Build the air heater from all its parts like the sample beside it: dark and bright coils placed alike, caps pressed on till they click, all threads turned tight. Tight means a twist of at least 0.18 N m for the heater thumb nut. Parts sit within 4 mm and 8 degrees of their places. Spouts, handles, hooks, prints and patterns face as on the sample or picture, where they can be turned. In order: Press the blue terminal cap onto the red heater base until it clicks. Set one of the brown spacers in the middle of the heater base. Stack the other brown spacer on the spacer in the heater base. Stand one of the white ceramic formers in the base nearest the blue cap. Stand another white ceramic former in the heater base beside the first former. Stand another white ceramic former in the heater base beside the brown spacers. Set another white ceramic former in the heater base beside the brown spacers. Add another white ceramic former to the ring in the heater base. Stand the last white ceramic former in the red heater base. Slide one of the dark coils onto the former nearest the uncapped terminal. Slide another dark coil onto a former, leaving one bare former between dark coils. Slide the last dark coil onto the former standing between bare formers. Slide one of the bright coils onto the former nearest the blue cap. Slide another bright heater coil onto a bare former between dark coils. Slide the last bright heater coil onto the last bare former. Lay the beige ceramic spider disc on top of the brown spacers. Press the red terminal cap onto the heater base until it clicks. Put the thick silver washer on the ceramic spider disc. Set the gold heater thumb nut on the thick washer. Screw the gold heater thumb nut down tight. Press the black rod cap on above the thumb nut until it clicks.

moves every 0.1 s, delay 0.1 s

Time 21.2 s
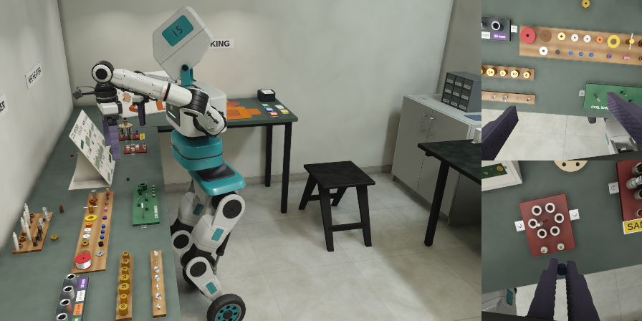C523 R366689816500600500513500599013e431642847 L394635582500600500457500590128e462595596

hold
R500506500
R500512500e505493500
R499518500e506488500
R499522499
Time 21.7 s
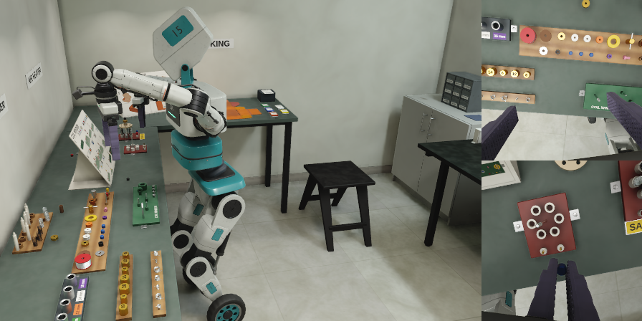C523 R366693816500600500513500599013e432641847 L394635582500600500457500590128e462595596

R500524499
R500525500
R499524500
R499524499
R499524499e499504500
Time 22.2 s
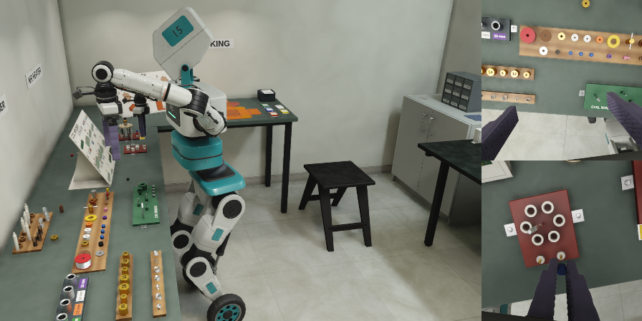C523 R365706816500600500513500599013e433638847 L394635582500600500457500590128e462595596

R500522500
R500516500
R500510500
R500508500
R500507500
